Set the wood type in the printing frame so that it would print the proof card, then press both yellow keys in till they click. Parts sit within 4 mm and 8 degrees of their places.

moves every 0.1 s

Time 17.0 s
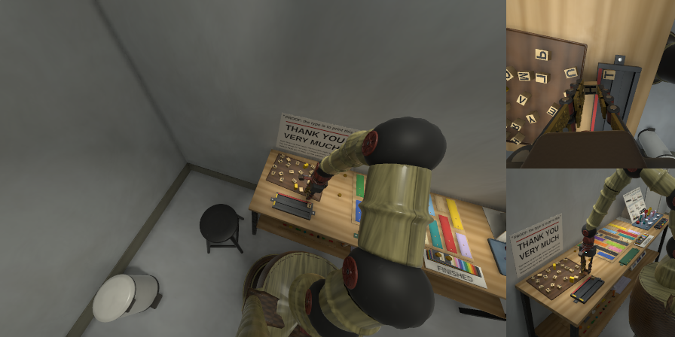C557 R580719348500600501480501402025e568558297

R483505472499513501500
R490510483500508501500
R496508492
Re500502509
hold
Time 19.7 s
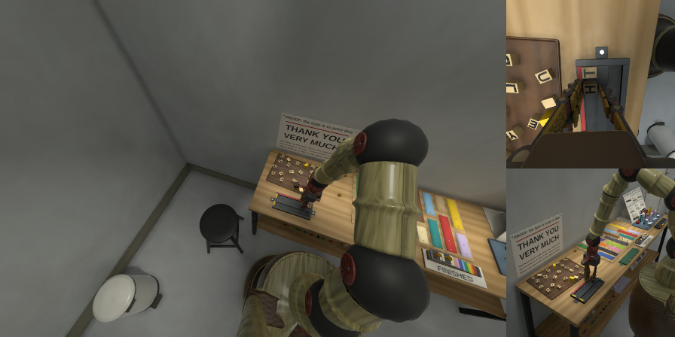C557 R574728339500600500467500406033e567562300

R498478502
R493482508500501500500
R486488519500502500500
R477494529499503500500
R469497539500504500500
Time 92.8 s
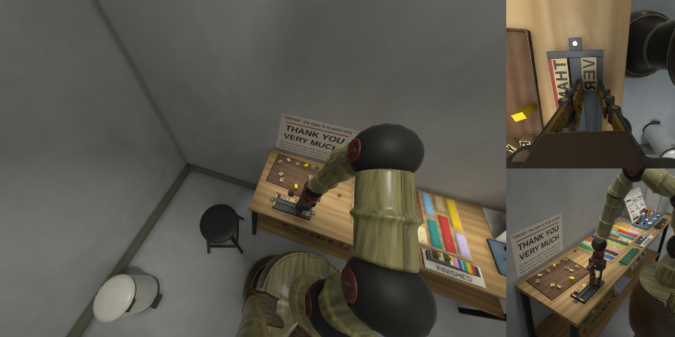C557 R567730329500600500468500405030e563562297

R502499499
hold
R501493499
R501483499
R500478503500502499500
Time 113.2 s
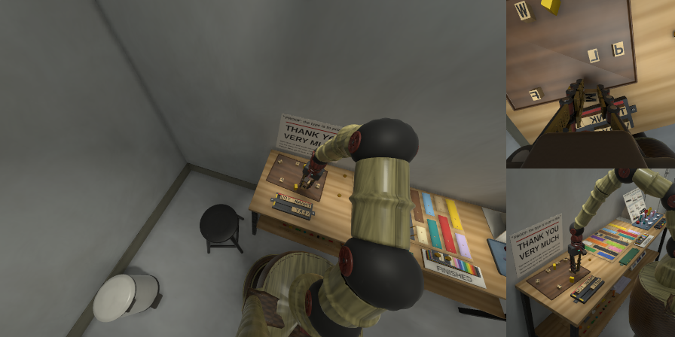C557 R577720363500600500586500448025e566565303

R475498471500450500500
R475498471500450500500
R475498471499450500500
R475499472499450500500
R475499472499450500500
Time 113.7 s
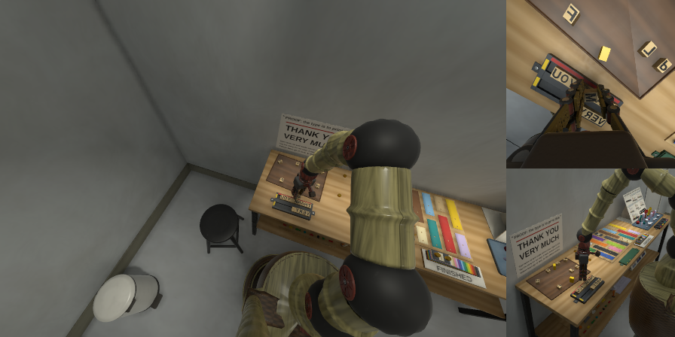C557 R564720348500600500592500539025e559559296

R476499471499451500500
R478498474500455501500
R481499478500461501500
R487505484499472501500
R492510490499483500500
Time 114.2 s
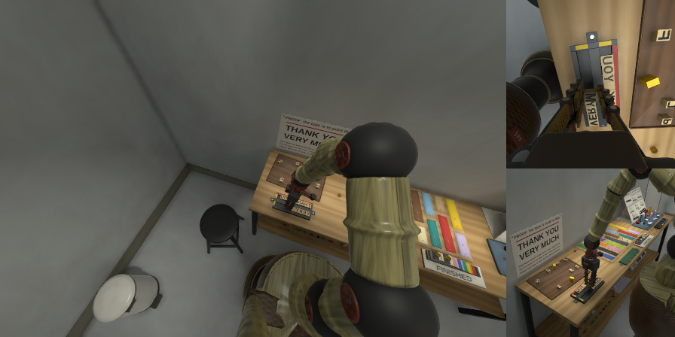C557 R553720336500600500543500590025e553557292

R497507496500493500500
hold
R501498498
hold
R500500498
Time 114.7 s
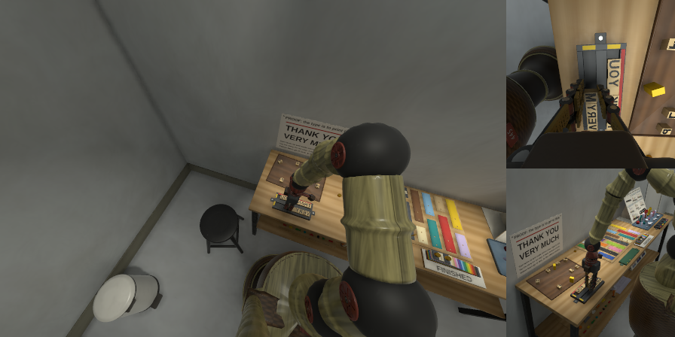C557 R552723335500600500533500594025e552558293

R500506499
R501511499500499501500
R501512499
R501509499
R502506498
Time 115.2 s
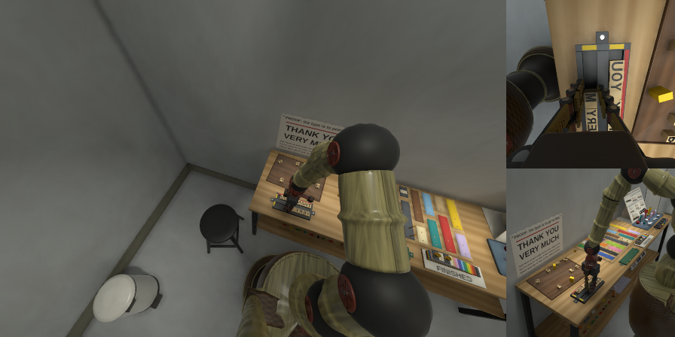C557 R552729334500600499533501594025e553562297

R503505497
R503503498
R502501498
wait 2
R501499498500500500510
R502499498500500500508
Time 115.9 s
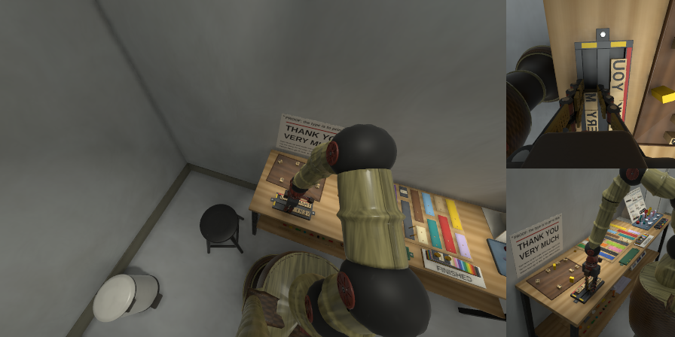C557 R553731334500600500533501594025e553563298

hold
R501499499
hold
hold
R500493499
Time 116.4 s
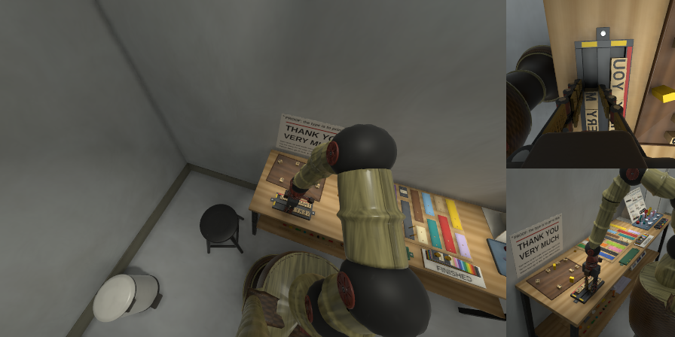C557 R553731334500600499533501594033e553563298

R500483499
R504478502
R509482507500499500500
R518489517500496500500
R528494529500494500500
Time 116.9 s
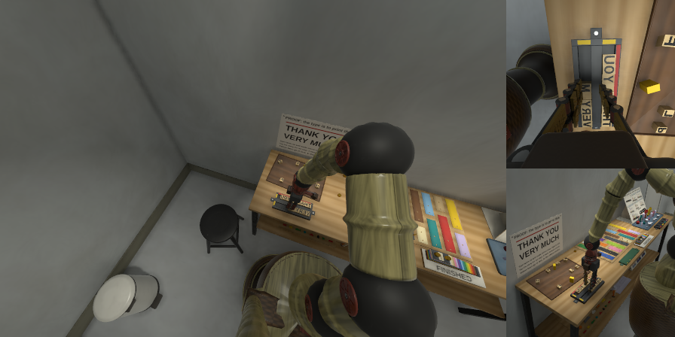C557 R555723337500600500531500595033e556559295

R537496538500493500500
R542498542500492499500
R544499543500492499500
R545498544501491499500
R545498545501491499500
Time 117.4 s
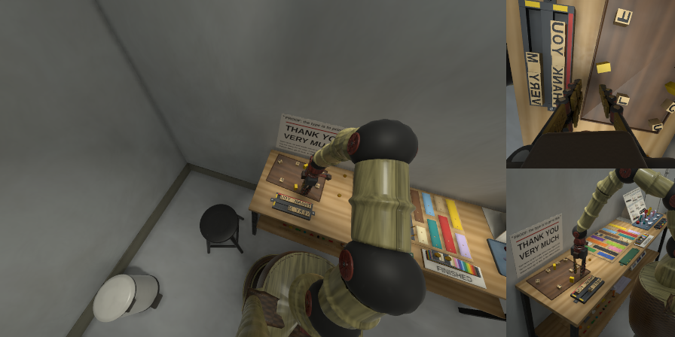C557 R576723358499600499517501598033e567566304

R545498545501492499500
R545498545501492499500
R545498545501491499500
R542499542501492499500
R538498538501493499500
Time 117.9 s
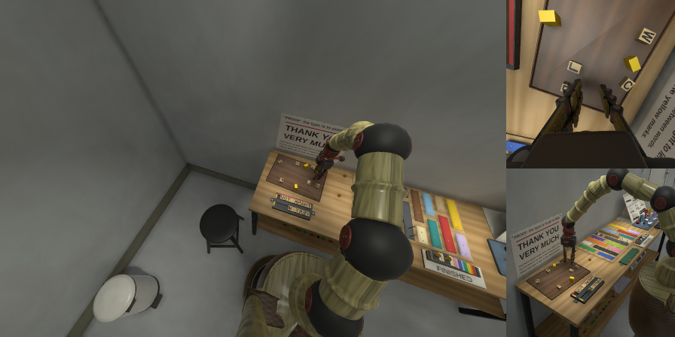C557 R602723385499600499500501600033e579579315

R529498529501494499500
R519498519501496500500
R509498509
hold
R500498499501500499500
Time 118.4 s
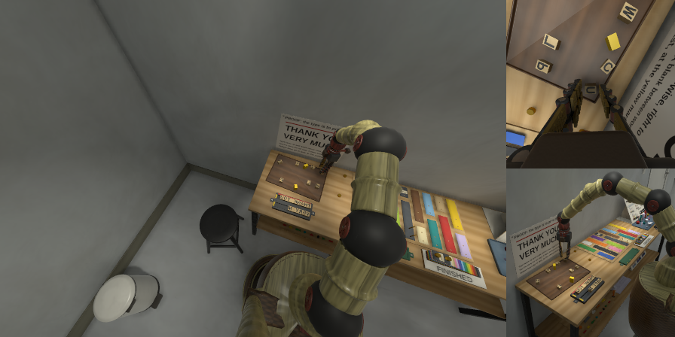C557 R611722395499600499493501600033e584585319

hold
hold
hold
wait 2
R499498499
hold
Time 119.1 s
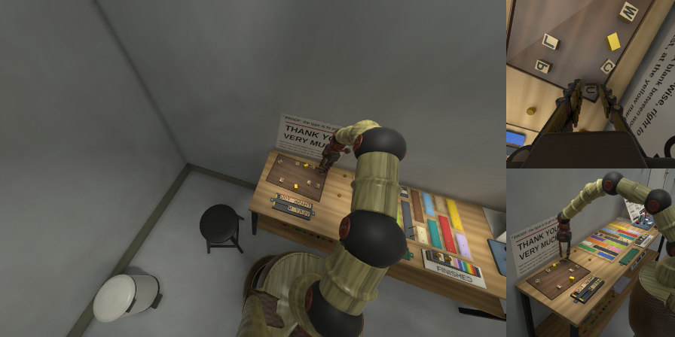C557 R611722395500600500493500600033e584585319

R500499499
hold
R501500499
R501507499
R500515499
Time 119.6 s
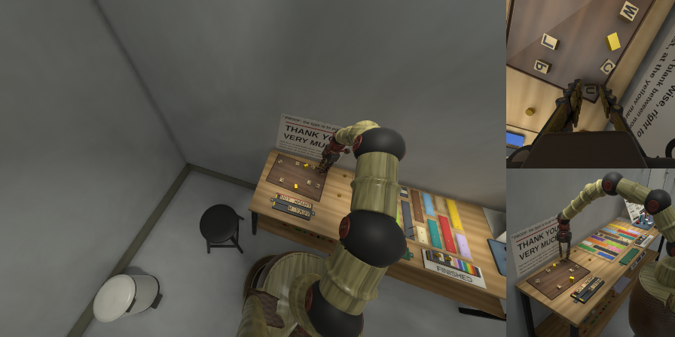C557 R611724395500600500493500600033e584586319

R500518499
R500516499500500500483
R500509499
R500503498
hold
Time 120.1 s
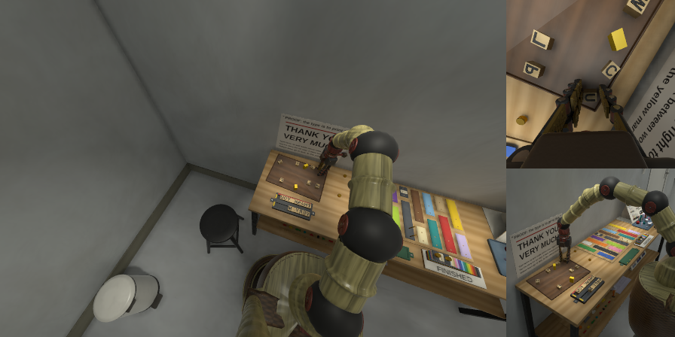C557 R611732395500600499493501600033e585591321

hold
R500499499
hold
hold
hold
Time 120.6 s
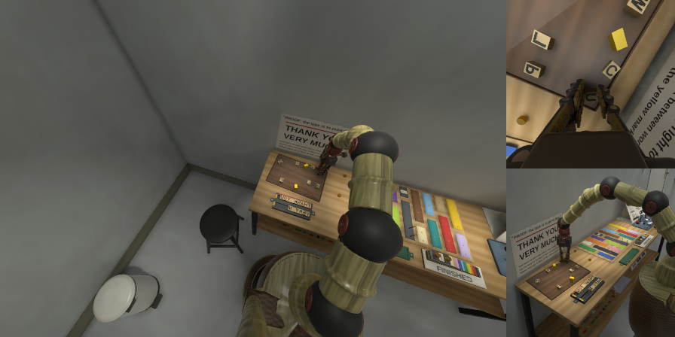C557 R611731395500600499493501600025e585591322

R500487499
R499475498
R494470493500501500500
R486476486500503500500
R475485476500505500500
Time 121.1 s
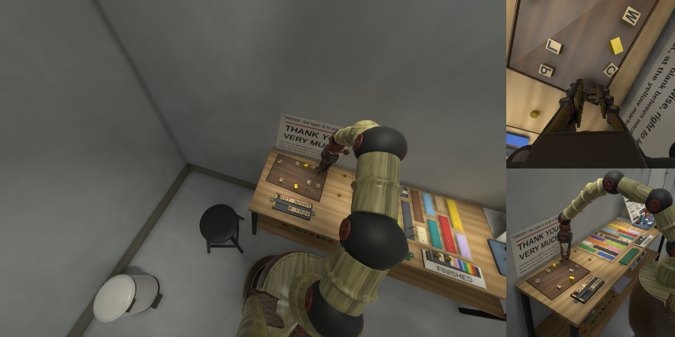C557 R609723393500600500494500600025e582582317

R465493468500506500500
R457497460499507501500
R453498456499508501500
R451499455500509501500
R451499455500508501500
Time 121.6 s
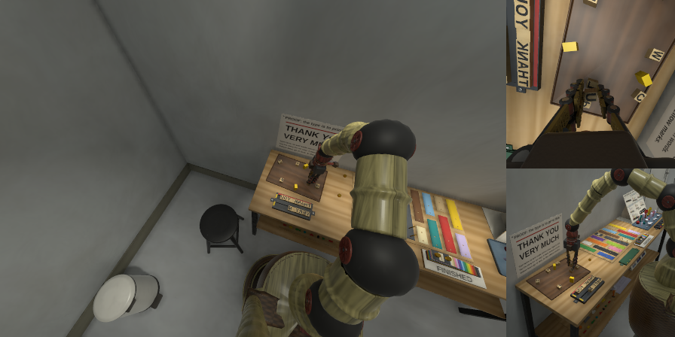C557 R588720374501600500508499600025e570569307

R451498454499508501500
R452498454499509501500
R452499455499509501500
R453499455499508501500
R457499459499508501500
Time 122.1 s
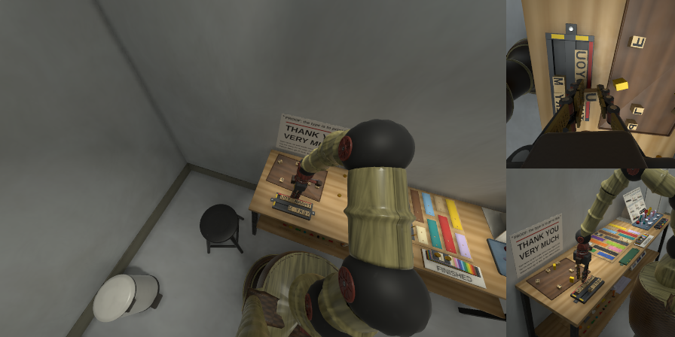C557 R559720348501600500525499597025e556559296

R463500465499507501500
R474505475499505502500
R485510485
R494507494499501501500
hold
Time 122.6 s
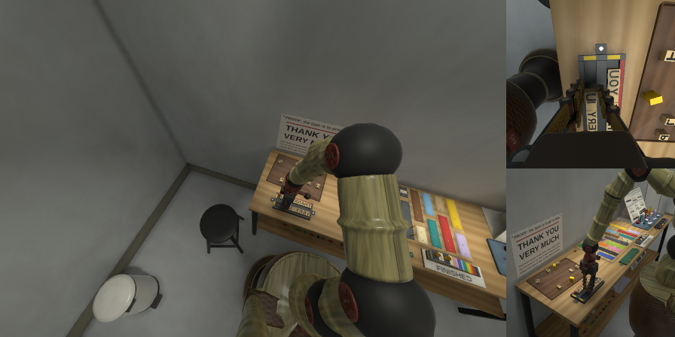C557 R547723336500600499533501594025e550559294

hold
hold
hold
R500506499
R500512499
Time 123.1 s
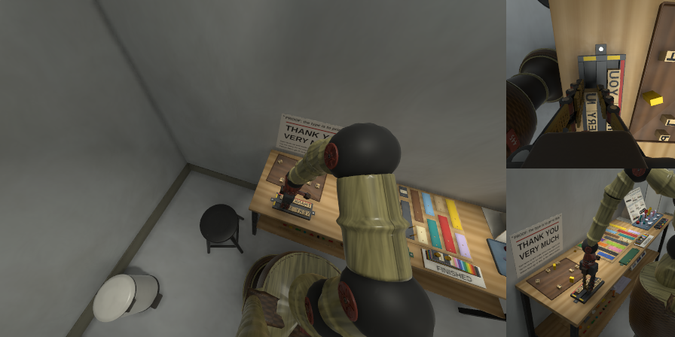C557 R547723337500600499533501594025e550559294

R501513499
R501508500501500500500
R502506498
R503505497
R503503497
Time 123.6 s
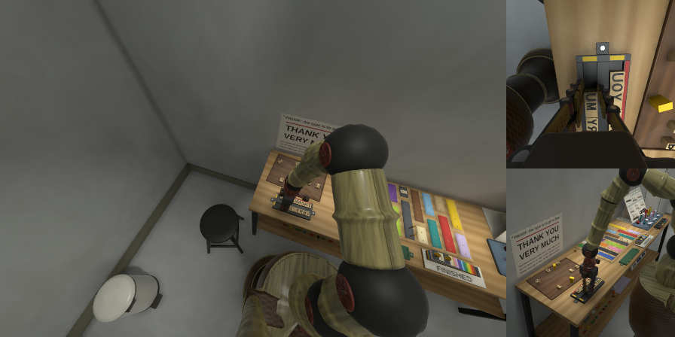C557 R547730336500600499533500594025e550563298

R502501498
hold
hold
R501500499500500500510
R501500499500500500508
hold
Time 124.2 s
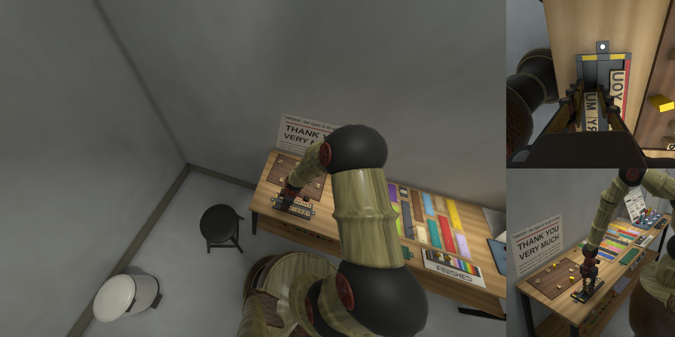C557 R548731336500600499533501594028e550564298

hold
hold
R501499498
hold
hold
R501493499
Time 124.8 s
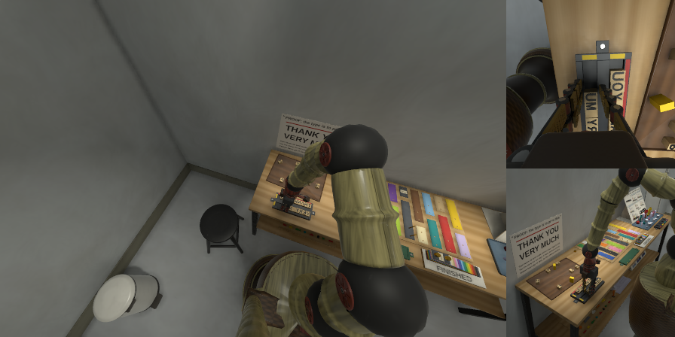C557 R548731336500600500533500594033e550564298

R500483498
R503478503500503500500
R508482509500508500500
R517488521500516500500
R527494533500525500500
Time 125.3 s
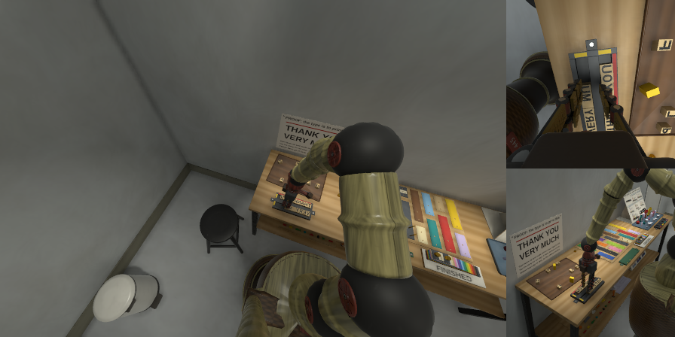C557 R552723341500600500545500589033e553559296

R535497543500533500500
R540498548500538500500
R542498551501540500500
R543498552501541500500
R543498552501541500500
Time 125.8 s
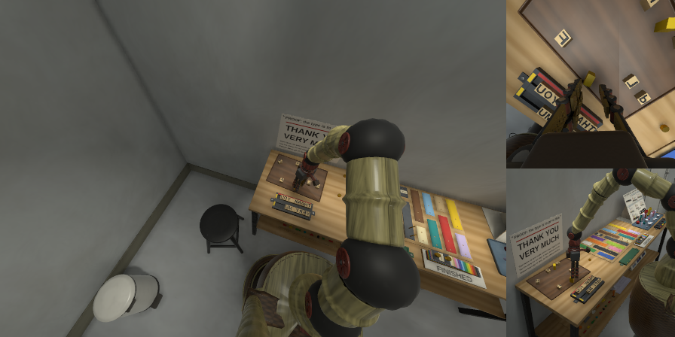C557 R570723364499600499589501547033e564568307

R542498552500541499500
R542498552500541499500
R543498552501541499500
R540498549501539499500
R536498543501535499500
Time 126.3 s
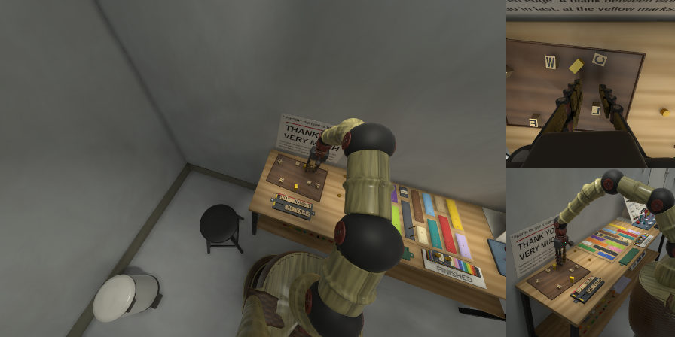C557 R594722395499600499593501464033e575583319

R528498534501527499500
R518498522501518499500
R509498511502509499500
R503498502502503500500
R500498499501501500500
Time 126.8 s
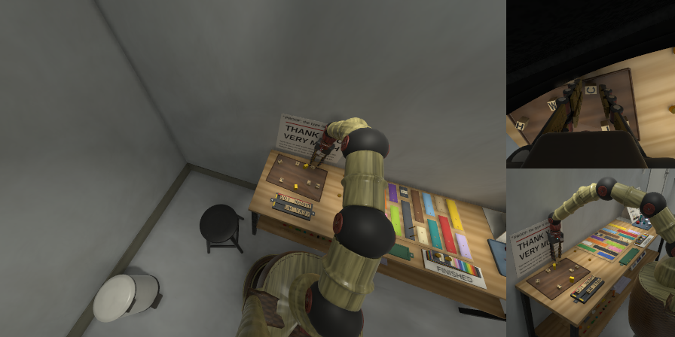C557 R603722406499600500578501438033e580591324

hold
hold
R501508499
R501516499
R500519499500499500500
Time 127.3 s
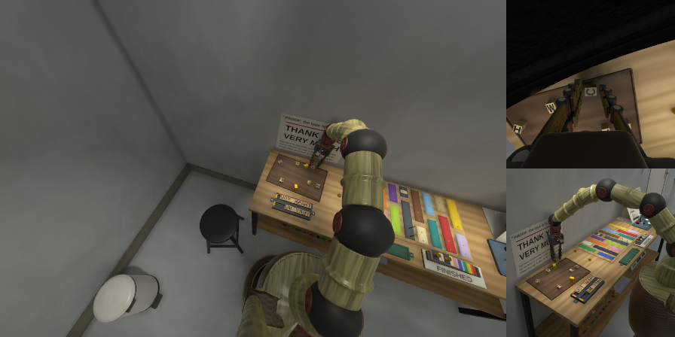C557 R603726406499600499578500438033e580593325

R500516500501499500483
R500509498
R500503498
hold
hold
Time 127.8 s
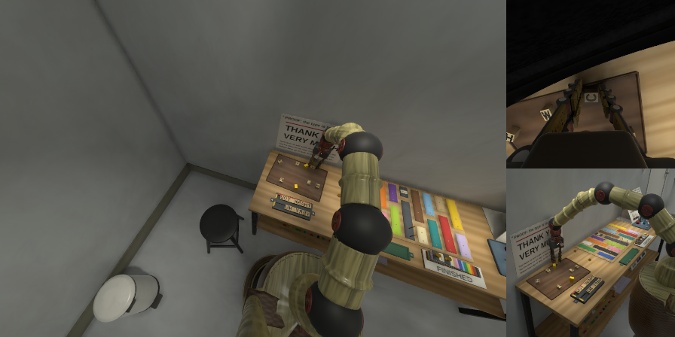C557 R603732406499600500579501438032e580597326

hold
hold
hold
hold
R501490498
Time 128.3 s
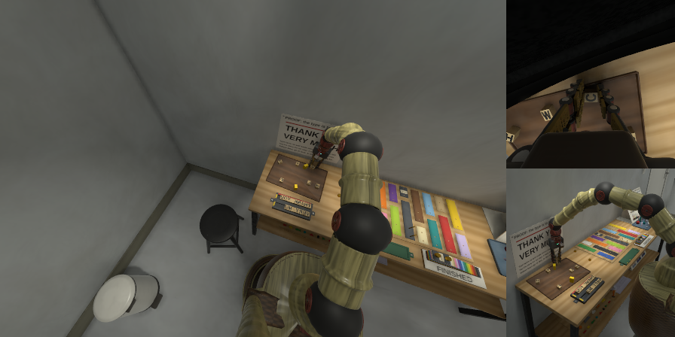C557 R603732406499600500579501438025e580597326

R501481498
R501475499
R499476498
R495482493499496500500
R489489487499490500500
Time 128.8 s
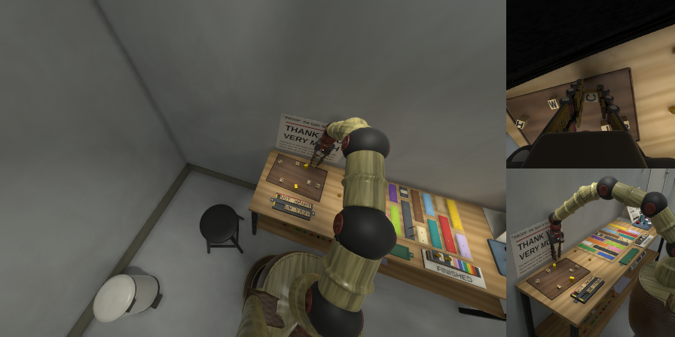C557 R602721405499600500580501440025e579589323

R480495476500482500500
R471495467500475500500
R465496459500469500500
R462497456500466500500
R460499455499465500500
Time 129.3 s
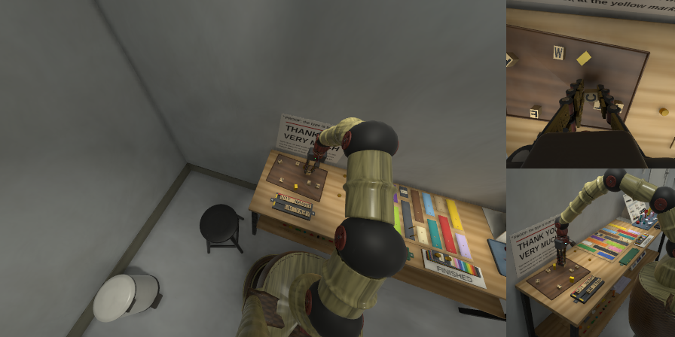C557 R589720390500600501598500478025e571576314

R460499455499465500500
R461499455499465501500
R461498454499465501500
R461498454499465500500
R461498454499465500500
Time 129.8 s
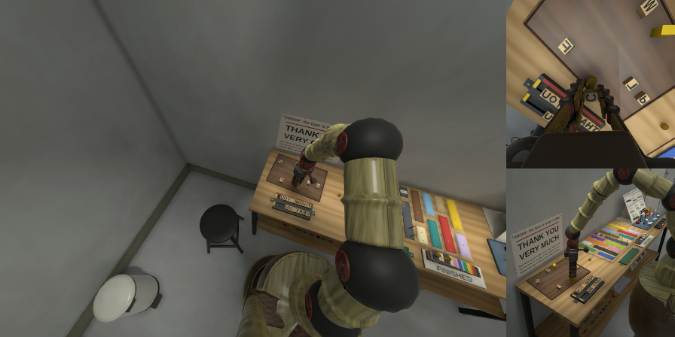C557 R565720364500600501587499549025e559565303

R461498455499465501500
R462499456499465501500
R465499459499468501500
R470499465499473501500
R479505475499481501500
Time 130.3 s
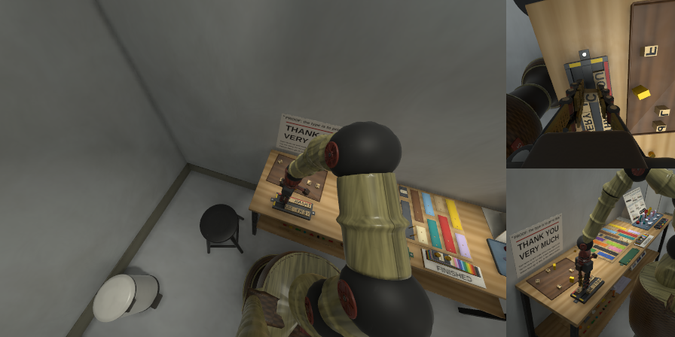C557 R546720342500600500543500590025e549558293

R488510485499489501500
R495508493500495500500
hold
hold
hold
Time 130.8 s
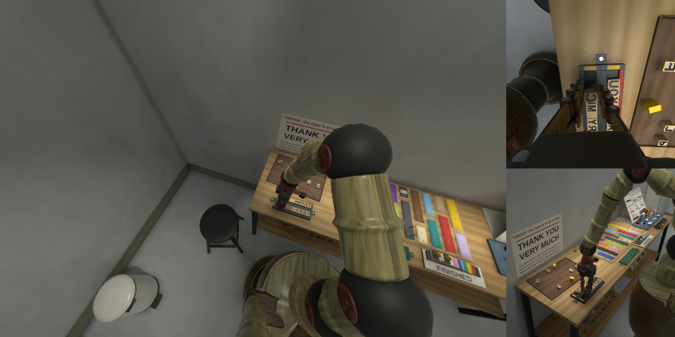C557 R542724338500600500533500594025e547559294

hold
hold
R500505500
R501512500
R501513499500500501500
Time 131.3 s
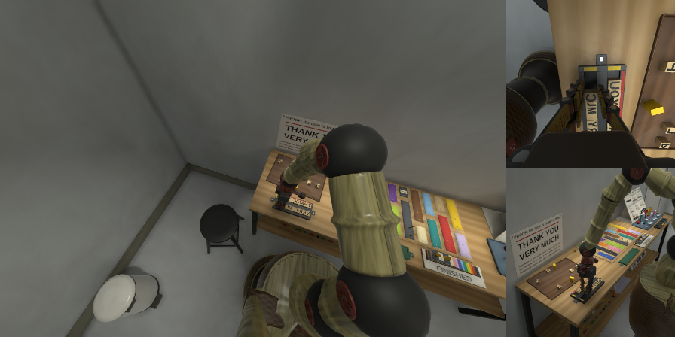C557 R542726338500600500533500594025e547561296

R501508499
R502506498500500500500
R503505498
R503503498
hold
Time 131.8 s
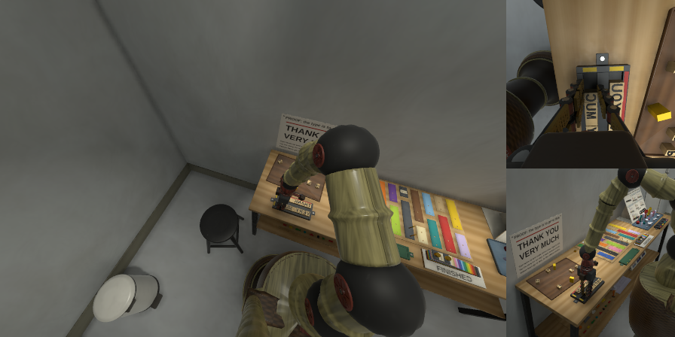C557 R543730338500600499533501594025e547564299

R502500498
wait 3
R501500498500500500510
R501500498500500500508
hold
hold
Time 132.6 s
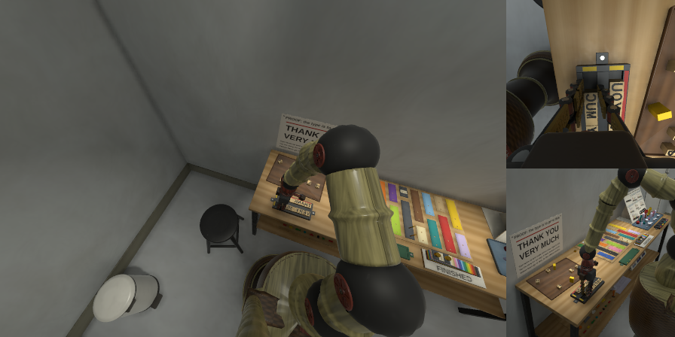C557 R543731338500600499533501594027e547564299

hold
hold
R500493498
R500483498
R501478504501501500500
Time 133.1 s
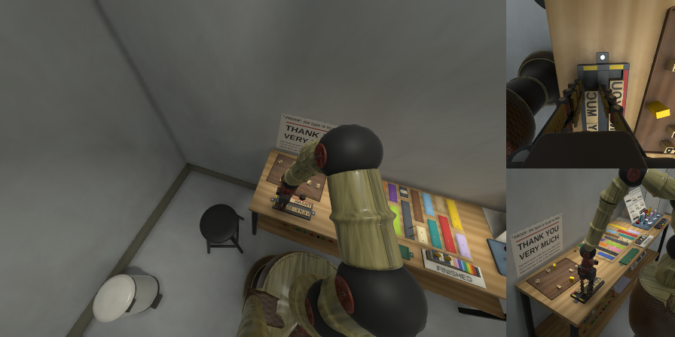C557 R543728337500600499533501594033e547562296

R502481512500504500500
R503488526500508500500
R504494542500513500500
R505497554500517500500
R506498562500519500500
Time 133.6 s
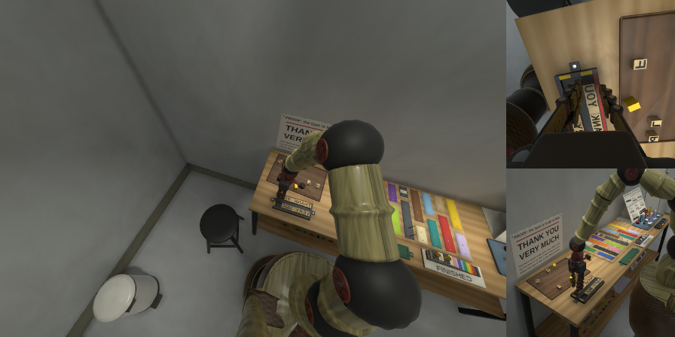C557 R544723352500600499547501588033e549564302

R507498566501520500500
R507498566501521500500
R506498565501521500500
R506498566501521500500
R506498562502520500500
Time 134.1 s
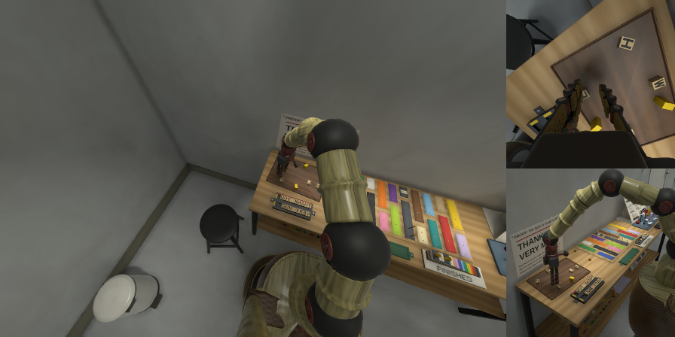C557 R547723388500600498577501564033e550578318

R506498556502518500500
R505498542502514500500
R503497527502509500500
R502497514501505500500
hold
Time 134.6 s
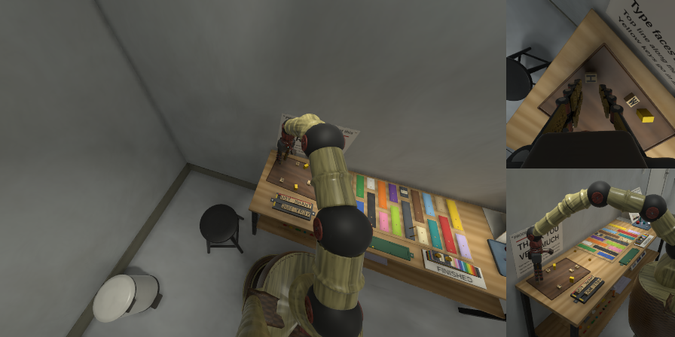C557 R549722411500600499591501541033e552590327

hold
hold
hold
R500507499
R500516499
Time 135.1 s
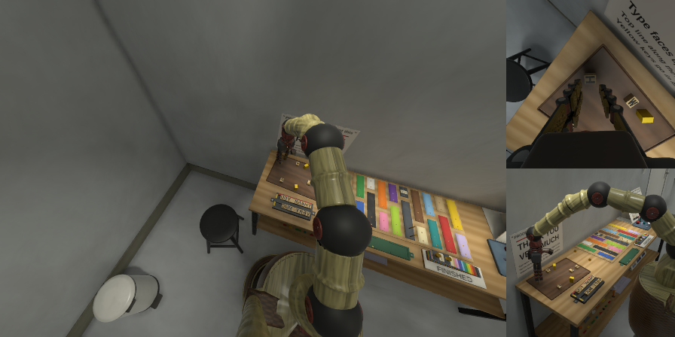C557 R549723412500600500591501541033e552591328

R500520499
R501516499501500500483
R501509498
R501503498
hold
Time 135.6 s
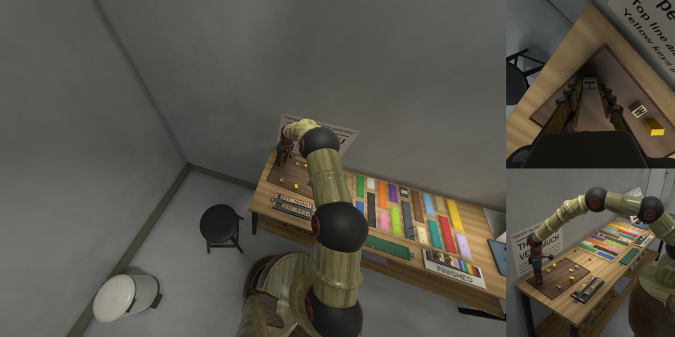C557 R550731412500600500591500541033e551595329

hold
hold
hold
hold
hold
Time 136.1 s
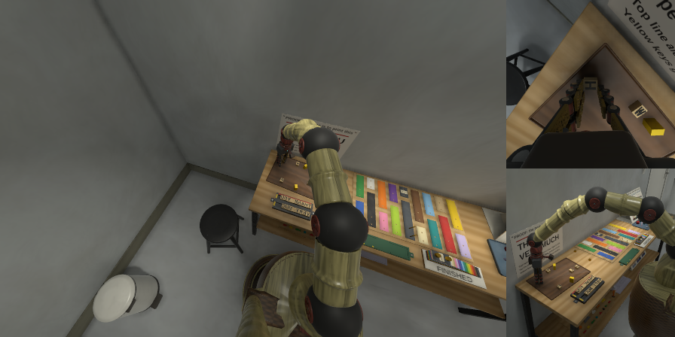C557 R550731412500600500591500541025e552595330

hold
hold
hold
R501498498
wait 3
R500486499
R500474498
R499470492500506501500
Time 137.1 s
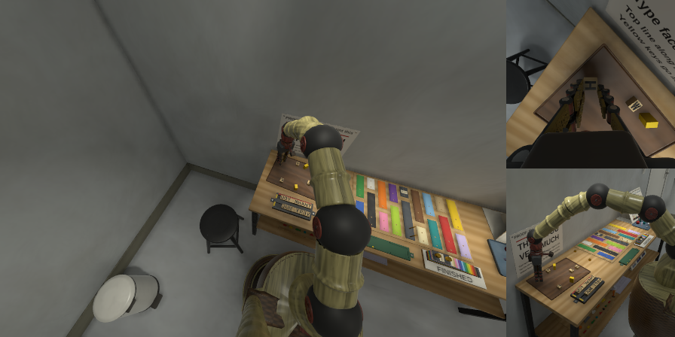C557 R550727411500600500591500541025e552592327

R498476483500514501500
R496485471500526500500
R494493459499536500500
R493497450499543501500
R492498446499548501500
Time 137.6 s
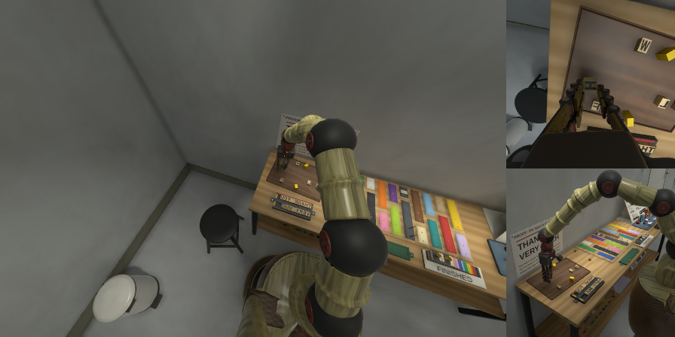C557 R546720392499600501598501479025e550577318

R492498444499550500500
R492498444499551500500
R491498444499551501500
R491498444499551501500
R491498444499551501500
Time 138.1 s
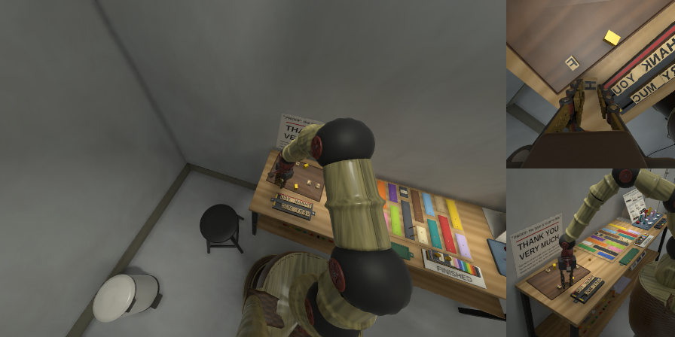C557 R542720362500600501539501408025e547565304

R491498445499550501500
R492499450499545501500
R494500457499539501500
R496505469499528500500
R498509481499517500500
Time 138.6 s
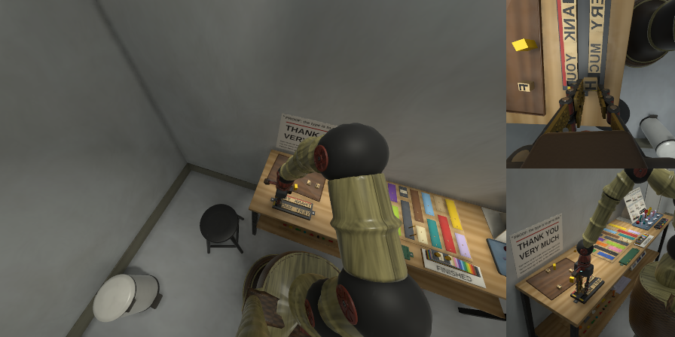C557 R538722341500600501471501404025e545559294

R499507492499508500500
R500502497
hold
hold
R501505499
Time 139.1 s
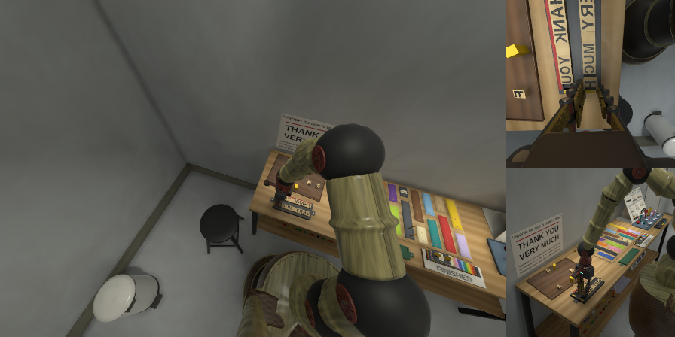C557 R538723339500600500467500406025e544560294

R501512499
R501512499
R501508499
R503506498
R504505497
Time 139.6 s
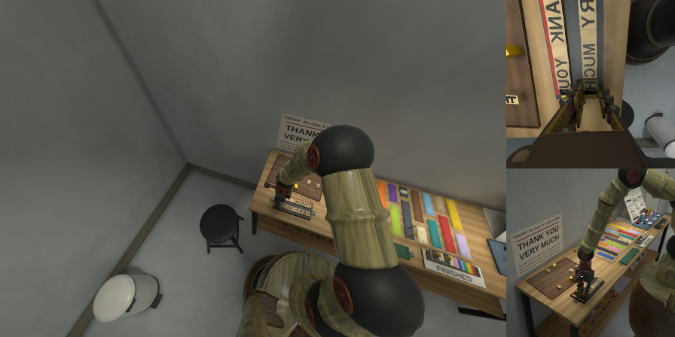C557 R539729339500600500467500406025e544564298

R503503497500500501500
R502501498
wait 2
R501499498
hold
R501499498500500500510
R501499498500500500508
